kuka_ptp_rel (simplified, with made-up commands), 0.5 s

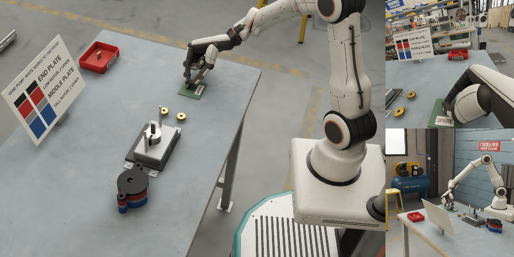R joints 56 21 114 54 68 -85, 531 -271 31, 28 65 -70, 92 -39 0, 0, tips 21 55 176, 23 77 178, 9 63 90, -14 60 80, -31 59 73. Torso joints 403. Base. Camera 479 975 1097, 2 -69 -72, -100 -7 4

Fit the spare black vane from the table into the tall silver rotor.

PTP_REL {A1 -0.04, A2 -2.34, A3 -0.61, A4 -2.07, A5 1.12, A6 2.93}
SET_middle({middle_x 0.1, middle_y 1.0, middle_z -1.1})
SET_ring({ring_x -0.1, ring_y 0.8, ring_z -1.5})
